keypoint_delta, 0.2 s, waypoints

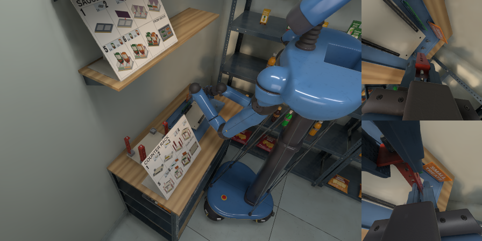R 174 996 1203, -52 71 47, -11 -61 79, 12. L 135 946 1143, 13 77 62, -11 -61 79, 28. Base. Camera 1984, 2 73 69, 100 -2 0

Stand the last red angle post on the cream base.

R506491495500501500500501500 L500500499503516480497482523 B500500500
